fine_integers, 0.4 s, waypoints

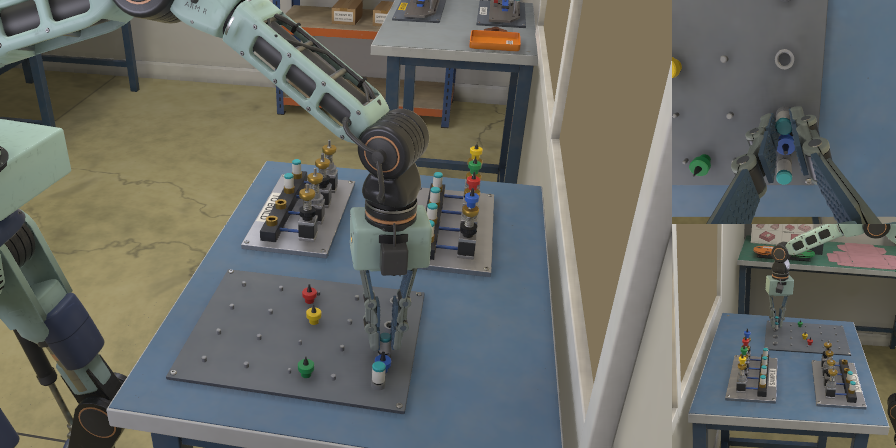R 680 21 33, 0 0 -100, 92 38 0, 16. Base. Camera 863 -750 673, -27 82 -51, 95 31 0
67986,2146,3291,17472,26071,7,1565,0,0,0

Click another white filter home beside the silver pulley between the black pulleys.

67004,3301,11559,15302,27366,-76,0,-19,-3,0
